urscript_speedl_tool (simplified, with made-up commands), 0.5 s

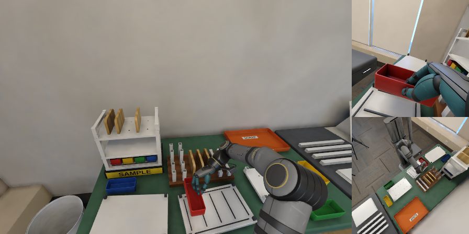R 100 579 354, -15 83 -54, -98 -18 -1, 0, tips 13 33 104, 19 44 106, 4 45 105. Base. Camera 1439, 0 52 86, 100 0 0

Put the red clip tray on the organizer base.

speedl(in_tool([0.004, -0.001, 0.006, 0.00, 0.01, -0.02]), a=5)
rq_move(255)
set_thumb([0.000, 0.000, 0.000])
set_index([0.000, 0.000, 0.000])
set_middle([0.000, 0.000, 0.000])
set_base([0.000, 0.000, 0.000])
